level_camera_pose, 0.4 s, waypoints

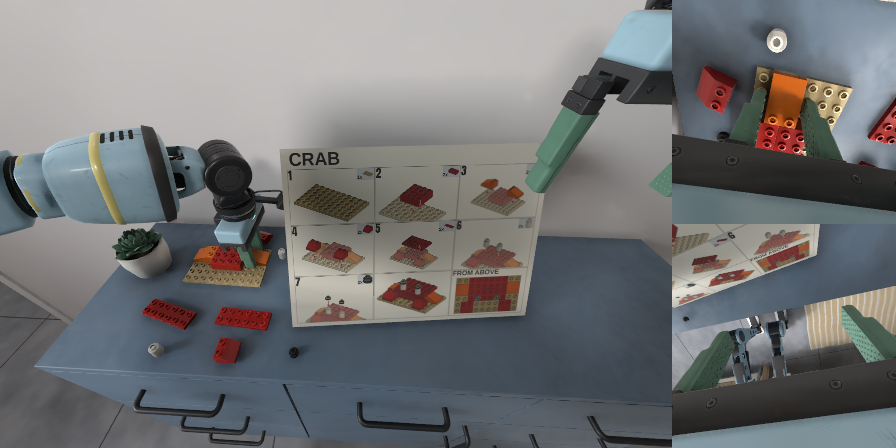R 256 131 203, 0 100 0, 100 0 -5, 110. L -175 411 348, 0 100 1, -8 1 -100, 37. Base. Camera 438, 0 68 73, 100 0 0
R564533301500600500600500495110 L456603337500600501492501400037 B500500500

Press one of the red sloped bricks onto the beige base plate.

L456600337500600501493501400045
